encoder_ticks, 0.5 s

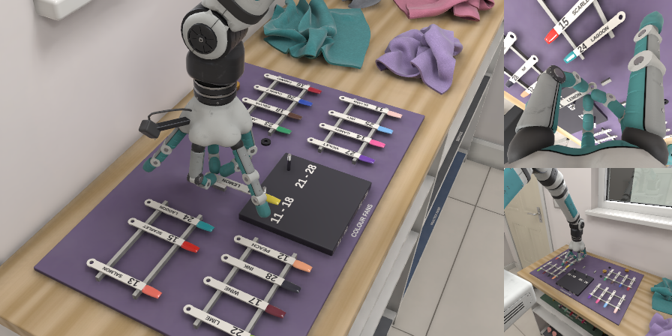R joints -6 51 94 7 35 95, 626 77 75, 1 7 -100, -8 -99 -7, 11, tips 0 -13 133, 101 -33 139, 7 11 133, -8 12 132, -101 -33 139. Torso joints 753. Base. Camera 301 686 713, 30 -68 -67, -92 -40 1
1980,2626,3112,2123,2446,3133,11,0,-13,133,101,-33,139,7,11,133,-8,12,132,-101,-33,139,753,0,0,2048

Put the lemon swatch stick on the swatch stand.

2101,2552,3276,2188,2371,2949,0,0,-10,131,104,-34,137,6,8,131,-8,9,130,-101,-33,139,753,0,0,2048
